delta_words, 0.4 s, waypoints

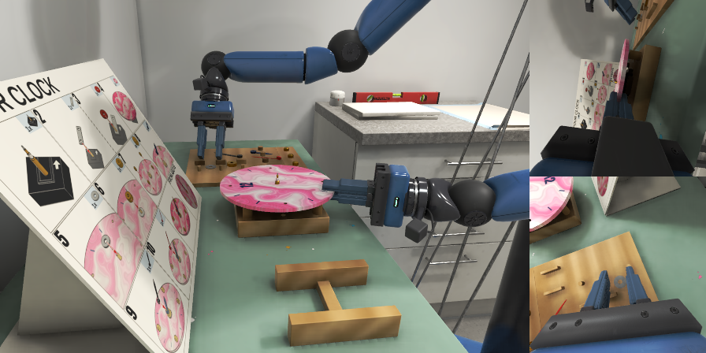R -124 261 826, -3 82 -57, -100 0 5, 31. L 114 248 587, -98 0 21, 0 100 0, 5. Base. Camera 1157, 0 36 93, 100 -1 0

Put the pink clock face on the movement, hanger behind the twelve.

R right 0 L down 5 close 5 B500500500
